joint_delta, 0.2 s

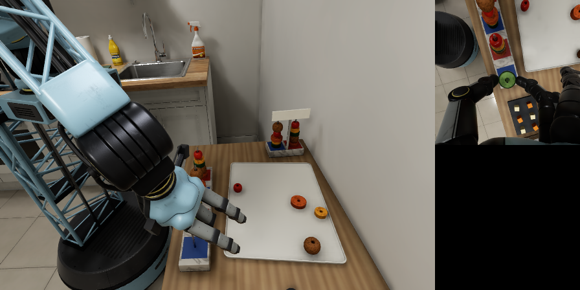R joints 41 52 22 88 0 52 -28, 723 -248 138, -2 33 -94, 100 4 -1, 33, tips 0 -30 176, 30 110 168, 0 27 178, -30 110 168. Torso joints 580. Camera 922 -511 546, -33 76 -56, 93 35 -7

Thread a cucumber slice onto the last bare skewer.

R495538491499494460492484t500502500i500500500m500496499r500500500
